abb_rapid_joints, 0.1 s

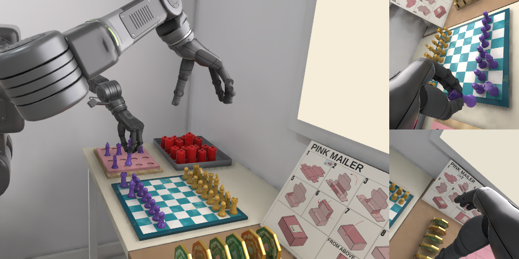R joints 110 76 -84 116 -100 80 -139, 434 -343 411, 5 0 -100, 100 0 5, 96, tips 15 -12 123, 21 106 124, 4 106 125, -13 107 122, -28 104 102. L joints 70 54 -92 119 59 -41 19, 395 109 132, 2 -4 -100, -58 81 -5, 9, tips 15 -34 124, 23 -56 124, 6 -60 126, -10 -40 59, -21 -39 54. Torso joints 374. Base. Camera 88 -1032 565, 42 86 -28, 91 -42 7
T_ROB_R: MoveAbsJ [110.3,76.3,-84.0,116.4,-100.1,80.3,-139.4], vmax, fine, tool0;
T_ROB_R: g_MoveTo 96.0;
T_ROB_R: Set_thumb [15.0,-12.0,123.1];
T_ROB_R: Set_index [21.1,105.6,124.2];
T_ROB_R: Set_middle [4.0,106.3,125.3];
T_ROB_R: Set_ring [-12.5,106.7,121.6];
T_ROB_R: Set_little [-28.1,104.4,102.2];
T_ROB_L: MoveAbsJ [70.2,53.8,-92.3,118.7,58.8,-41.3,18.5], vmax, fine, tool0;
T_ROB_L: g_MoveTo 8.7;
T_ROB_L: Set_thumb [15.4,-34.3,123.9];
T_ROB_L: Set_index [23.2,-56.3,124.4];
T_ROB_L: Set_middle [6.0,-59.8,126.0];
T_ROB_L: Set_ring [-9.6,-40.0,59.2];
T_ROB_L: Set_little [-21.0,-39.1,53.6];
Set_torso [374.1];
Set_base [0.0,0.0,0.0];

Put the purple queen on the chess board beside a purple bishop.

T_ROB_R: MoveAbsJ [110.3,76.3,-84.0,116.3,-100.0,80.3,-139.4], vmax, fine, tool0;
T_ROB_R: Set_thumb [14.9,-12.0,123.1];
T_ROB_L: MoveAbsJ [69.8,46.2,-90.3,120.3,52.7,-47.7,28.2], vmax, fine, tool0;
T_ROB_L: g_MoveTo 0.0;
T_ROB_L: Set_thumb [16.4,-45.8,120.2];
T_ROB_L: Set_index [22.3,-51.9,122.9];
T_ROB_L: Set_middle [5.4,-51.0,121.8];
T_ROB_L: Set_ring [-9.6,-41.0,57.3];
T_ROB_L: Set_little [-21.0,-40.1,51.6];
